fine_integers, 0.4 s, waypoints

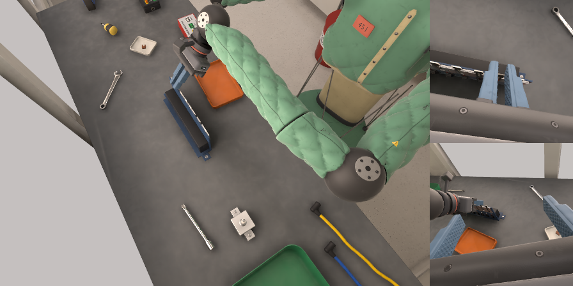R 510 -528 314, 88 33 -35, 32 -94 -8, 110. L 709 -316 126, 67 -14 -73, -21 -98 0, 11. Camera 922 144 775, -23 -32 -92, -74 67 -5
50990,-52786,31441,-23724,-3196,-16161,11000,70930,-31639,12559,28341,-2941,11269,1081

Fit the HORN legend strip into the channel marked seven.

50993,-52773,31446,-23721,-3208,-16177,11000,70902,-31609,11740,28378,-2950,11278,30
